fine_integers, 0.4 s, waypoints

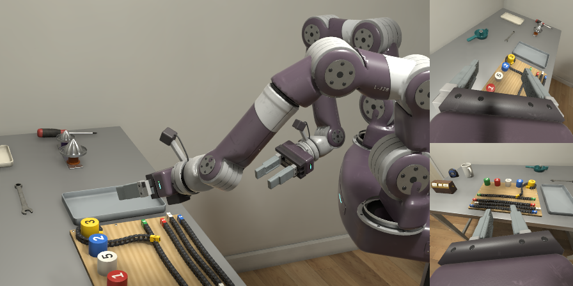R 324 -136 175, 66 67 -35, 74 -66 13, 39. L 560 179 263, 77 -42 -48, -51 -86 -5, 94. Camera 260 1303 864, 13 -91 -39, -98 -17 9
32352,-13577,17549,-20629,-10458,-15283,3916,56003,17916,26301,24272,-7079,14570,9400

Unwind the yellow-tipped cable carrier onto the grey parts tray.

46343,-7642,14359,-24378,-10040,-13849,3562,56093,18027,26230,24253,-7076,14572,9400
